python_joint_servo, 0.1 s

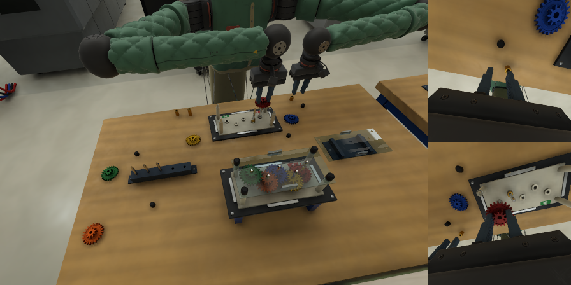R joints 100 36 -91 123 99 -90 89, 599 -38 111, 0 -1 -100, -4 -100 1, 27. L joints 94 53 -91 138 -87 89 -98, 515 161 47, 0 0 -100, -4 -100 0, 28. Torso joints 550. Camera 1126 -302 587, -61 8 -79, 19 98 -5
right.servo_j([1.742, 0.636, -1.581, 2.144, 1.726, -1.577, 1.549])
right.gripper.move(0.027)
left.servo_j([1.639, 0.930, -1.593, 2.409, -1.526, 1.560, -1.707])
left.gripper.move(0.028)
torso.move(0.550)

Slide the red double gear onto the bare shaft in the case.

right.servo_j([1.723, 0.638, -1.603, 2.152, 1.696, -1.557, 1.553])
right.gripper.move(0.001)
left.servo_j([1.630, 0.929, -1.600, 2.410, -1.539, 1.555, -1.707])
torso.move(0.556)
